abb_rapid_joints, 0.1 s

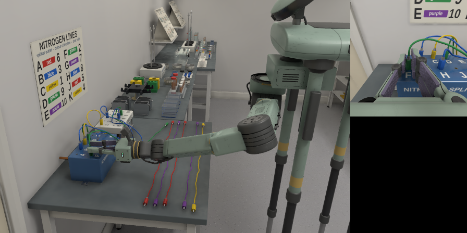R joints -84 98 113 115 35 -36 51, 843 225 890, 100 1 -5, 1 -100 0, 12. Torso joints 596. Base. Camera 417 1201 1443, 12 -91 -38, -99 -14 1
MoveAbsJ [-84.1,98.0,113.0,114.6,34.6,-35.8,50.6], vmax, fine, tool0;
g_MoveTo 12.1;
Set_torso [595.9];
Set_base [0.0,0.0,0.0];

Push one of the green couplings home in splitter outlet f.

MoveAbsJ [-84.1,98.0,113.0,114.6,34.5,-35.8,50.6], vmax, fine, tool0;
g_MoveTo 22.4;
Set_base [0.0,0.1,0.0];
